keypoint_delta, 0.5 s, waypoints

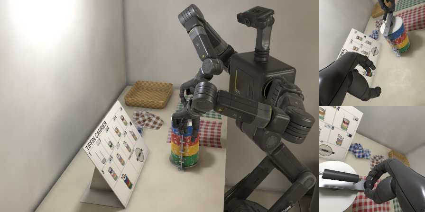R 134 690 1435, 0 100 0, -82 0 57, 18, tips 14 28 124, 24 60 126, 6 61 125, -10 42 56, -22 42 51. L 102 631 1051, 0 100 0, 48 0 -88, 45, tips 15 -17 124, 24 -76 126, 6 -77 125, -10 -40 66, -22 -39 60. Base. Camera 954, 0 44 90, 100 0 0

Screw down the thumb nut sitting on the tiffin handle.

R499501499479499501523499501t503514496i498492497m501494498r500500500l501499501 L500500500503500497497501504t500501499i500500500m501500500r500500500l500500500 B500500500
